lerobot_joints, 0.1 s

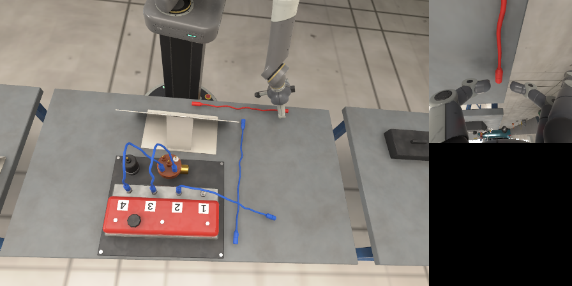R joints -80 51 -16 114 94 32 137, 212 541 46, -14 40 -90, -98 -16 8, 37, tips 0 -31 158, 30 125 157, 0 29 160, -30 125 157. Torso joints 898. Base. Camera 955 244 1055, -43 2 -90, -18 98 11
{"j1.pos": -79.9, "j2.pos": 51.3, "j3.pos": -15.5, "j4.pos": 113.9, "j5.pos": 94.0, "j6.pos": 31.7, "j7.pos": 137.5, "grip.pos": 24, "thumb_x.pos": 0.0, "thumb_y.pos": -31.3, "thumb_z.pos": 157.7, "index_x.pos": 30.3, "index_y.pos": 124.9, "index_z.pos": 156.8, "middle_x.pos": 0.0, "middle_y.pos": 28.8, "middle_z.pos": 159.8, "ring_x.pos": -30.3, "ring_y.pos": 124.7, "ring_z.pos": 157.1, "t1.pos": 897.9, "forward.pos": 0.0, "left.pos": 0.0, "turn_left.pos": 0.0}

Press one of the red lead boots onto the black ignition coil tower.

{"j1.pos": -79.9, "j2.pos": 51.8, "j3.pos": -15.5, "j4.pos": 113.6, "j5.pos": 94.6, "j6.pos": 31.7, "j7.pos": 136.9, "grip.pos": 24, "thumb_x.pos": 0.0, "thumb_y.pos": -31.6, "thumb_z.pos": 157.2, "index_x.pos": 30.3, "index_y.pos": 125.2, "index_z.pos": 157.0, "middle_x.pos": 0.0, "middle_y.pos": 28.7, "middle_z.pos": 159.9, "ring_x.pos": -30.3, "ring_y.pos": 124.7, "ring_z.pos": 157.2, "t1.pos": 897.8, "forward.pos": 0.0, "left.pos": 0.0, "turn_left.pos": 0.0}
